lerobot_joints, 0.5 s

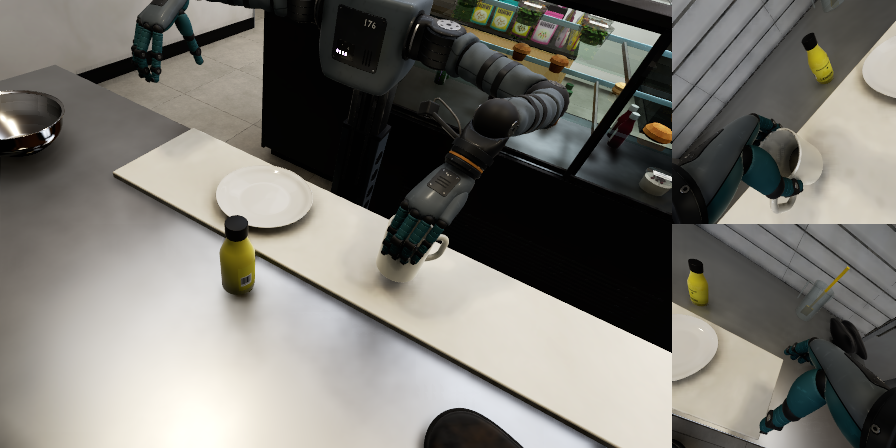R joints 80 69 -52 116 -103 87 -131, 448 -239 210, 0 14 -99, 100 -5 -1, 96, tips 15 -13 123, 21 106 124, 4 106 125, -13 107 122, -28 104 102. L joints 85 70 -76 90 86 -62 4, 516 322 128, 0 0 -100, -96 29 0, 75, tips 15 -5 125, 21 -98 126, 4 -93 125, -12 -94 122, -28 -95 107. Torso joints 769. Camera 1007 371 575, -68 -25 -69, -47 87 15
{"right_j1.pos": 80.4, "right_j2.pos": 68.8, "right_j3.pos": -52.3, "right_j4.pos": 115.5, "right_j5.pos": -103.2, "right_j6.pos": 87.3, "right_j7.pos": -131.4, "right_grip.pos": 100, "right_thumb_x.pos": 15.3, "right_thumb_y.pos": -12.5, "right_thumb_z.pos": 122.9, "right_index_x.pos": 21.4, "right_index_y.pos": 105.9, "right_index_z.pos": 124.2, "right_middle_x.pos": 4.0, "right_middle_y.pos": 106.3, "right_middle_z.pos": 125.3, "right_ring_x.pos": -12.5, "right_ring_y.pos": 106.7, "right_ring_z.pos": 121.6, "right_little_x.pos": -28.1, "right_little_y.pos": 104.4, "right_little_z.pos": 102.2, "left_j1.pos": 85.2, "left_j2.pos": 69.8, "left_j3.pos": -76.2, "left_j4.pos": 90.0, "left_j5.pos": 86.0, "left_j6.pos": -62.2, "left_j7.pos": 3.6, "left_grip.pos": 78, "left_thumb_x.pos": 15.4, "left_thumb_y.pos": -5.4, "left_thumb_z.pos": 124.7, "left_index_x.pos": 21.2, "left_index_y.pos": -98.1, "left_index_z.pos": 126.2, "left_middle_x.pos": 3.9, "left_middle_y.pos": -93.3, "left_middle_z.pos": 125.3, "left_ring_x.pos": -12.5, "left_ring_y.pos": -93.6, "left_ring_z.pos": 121.7, "left_little_x.pos": -27.9, "left_little_y.pos": -94.7, "left_little_z.pos": 107.1, "t1.pos": 769.3}

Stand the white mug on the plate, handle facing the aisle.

{"right_j1.pos": 81.1, "right_j2.pos": 68.5, "right_j3.pos": -52.2, "right_j4.pos": 115.1, "right_j5.pos": -103.0, "right_j6.pos": 87.9, "right_j7.pos": -131.5, "right_grip.pos": 100, "right_thumb_x.pos": 14.9, "right_thumb_y.pos": -12.0, "right_thumb_z.pos": 123.1, "right_index_x.pos": 21.1, "right_index_y.pos": 105.6, "right_index_z.pos": 124.3, "right_middle_x.pos": 3.9, "right_middle_y.pos": 106.3, "right_middle_z.pos": 125.3, "right_ring_x.pos": -12.6, "right_ring_y.pos": 106.7, "right_ring_z.pos": 121.6, "right_little_x.pos": -28.2, "right_little_y.pos": 104.3, "right_little_z.pos": 102.2, "left_j1.pos": 92.4, "left_j2.pos": 51.1, "left_j3.pos": -83.1, "left_j4.pos": 108.9, "left_j5.pos": 60.5, "left_j6.pos": -82.5, "left_j7.pos": 66.5, "left_grip.pos": 63, "left_thumb_x.pos": 16.9, "left_thumb_y.pos": -41.6, "left_thumb_z.pos": 119.0, "left_index_x.pos": 20.2, "left_index_y.pos": -85.1, "left_index_z.pos": 129.2, "left_middle_x.pos": 3.8, "left_middle_y.pos": -80.8, "left_middle_z.pos": 124.4, "left_ring_x.pos": -12.5, "left_ring_y.pos": -93.5, "left_ring_z.pos": 121.7, "left_little_x.pos": -27.9, "left_little_y.pos": -95.0, "left_little_z.pos": 107.6, "t1.pos": 765.2}
